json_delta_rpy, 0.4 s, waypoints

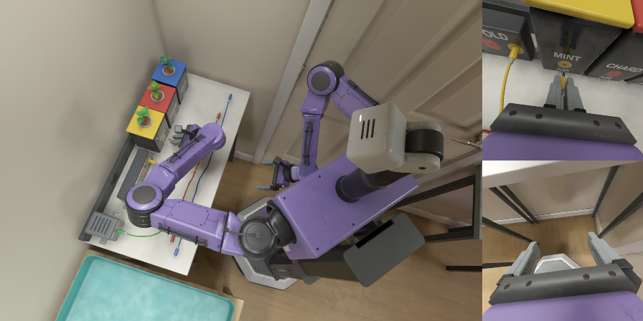R 264 27 818, 47 48 -74, 72 -70 0, 94. L 533 267 907, 54 48 -69, 66 -75 0, 12. Base. Camera 70 362 1967, 24 -24 -94, -52 -85 8

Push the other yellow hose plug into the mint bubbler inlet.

{"right": {"position": {"x": 0.5, "y": 0.3, "z": 0.5}, "rotation": {"roll": 0.2, "pitch": 0.1, "yaw": 0.5}}, "left": {"position": {"x": 15.2, "y": 13.6, "z": 0.4}, "rotation": {"roll": -0.3, "pitch": -0.2, "yaw": -0.5}, "grip": 0.01}, "base": {"forward": 0.1, "left": 0.0, "turn_left": 0.0}}
